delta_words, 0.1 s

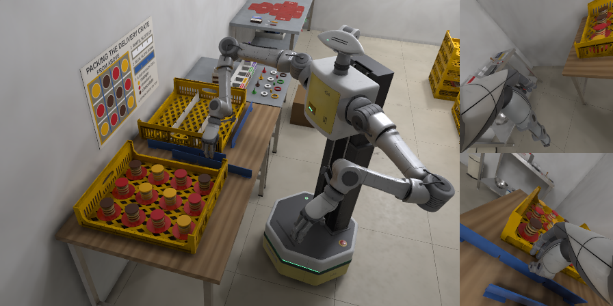R -63 1183 1445, -3 100 -9, -35 -10 -93, 15, tips 16 35 134, 26 66 135, 6 66 135, -11 43 71. L 291 1002 835, 0 100 0, 84 0 55, 104, tips 9 10 133, 25 -112 135, 6 -113 135, -11 -113 131. Base. Camera 2032, 2 63 78, 100 -2 0

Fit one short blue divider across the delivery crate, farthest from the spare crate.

R down 11 tipaway 0 open 1t500499500i500500500r500500499 L right 0 B500500500
